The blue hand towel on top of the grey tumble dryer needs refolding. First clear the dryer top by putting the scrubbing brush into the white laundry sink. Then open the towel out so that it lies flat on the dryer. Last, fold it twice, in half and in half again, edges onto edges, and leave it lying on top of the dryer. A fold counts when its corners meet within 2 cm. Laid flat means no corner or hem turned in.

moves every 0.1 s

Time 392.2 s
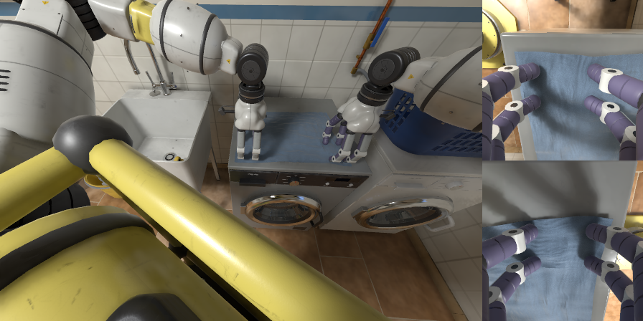C551 R607633368500600500494500400074t530450734i529549734m471550734r471449735e655542260 L511633372500600500507500600074t529551735i529452734m471449734r471551735e398519385

Rt500500501m500501500 Li500494501r500498500
R503504500i500504502
Li500493502
hold
R502502499i500504501 L500501499m500500501
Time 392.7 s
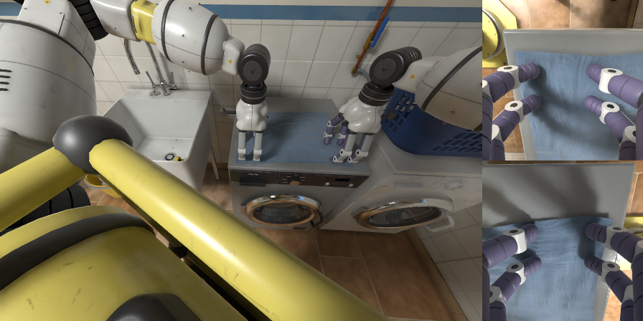C551 R608633368500600499494499400074t530450735i529549735m471551734r471450735e655542260 L511633371500600500507500600074t529551735i529450735m471449734r471551735e399519385

R502497499 L500496499m500500501
R501487500501501500500i500505501 L501487500i500495501m500501500
R499473500501502500500i500502500 L502473502501502499500i500499500
R492467500500507500500i500498499 L508467510500507500500i500503499r500501500e501487496
R482469499500516500500 L518470522500516500500i500504499e512491499
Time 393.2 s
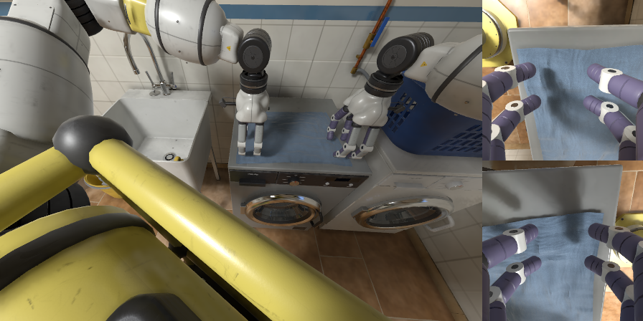C551 R607623368500600500488500401077t530450735i529553735m471551734r471450735e655537260 L513623373501600500511500599079t529551735i529446736m471450735r471550735e397516384

R474479499499523500500 L527480533500524500500i500504499e522499503
R469489499499527500500 L531488540500528501500e529504506
R466493499500529500500 L533493542500529500500e533509508
R466495499500529500500 L535495542501529499500e533509507
R467494499500529500500 L534496542502529499500e533507505
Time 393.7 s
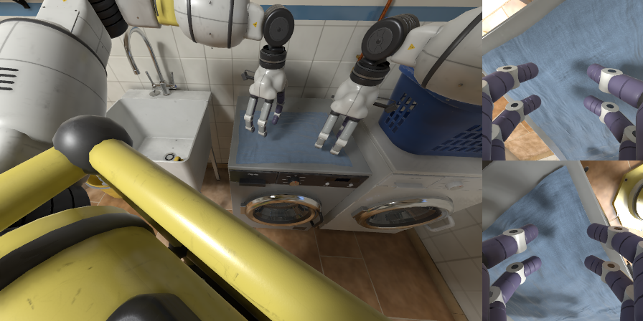C551 R591616367501600500440501420076t530450735i529551735m471551734r471450735e647529264 L529615393500600497559502580076t529550735i529449735m471450735r471550735e412518387

R467494499500529501500 L534496542502529499500
R467494498500529501500 L534495542503529499500
R468495499500528501500 L534496542503529498500
R467494499500529501500 L534496542503529498500
R467494499500529501500 L533495542503529498500
